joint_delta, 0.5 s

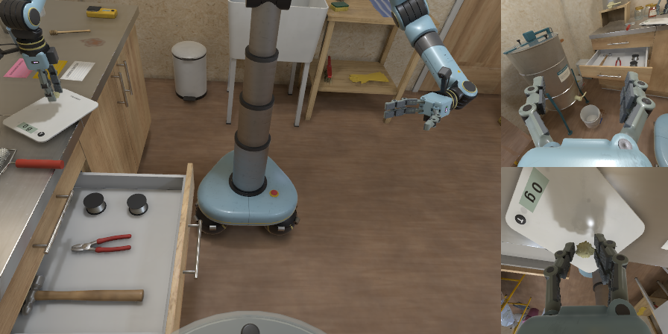R joints -21 69 81 73 -66 -112, 282 -633 942, 0 1 -100, -97 -23 0, 31. L joints 2 38 64 -50 78 -124, 443 349 1026, 47 -88 -7, -86 -43 -28, 104. Torso joints 631. Camera 1147 -126 1550, -69 8 -72, 3 100 8

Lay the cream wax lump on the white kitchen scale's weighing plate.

R582405424415466439492 L500500500501500500500
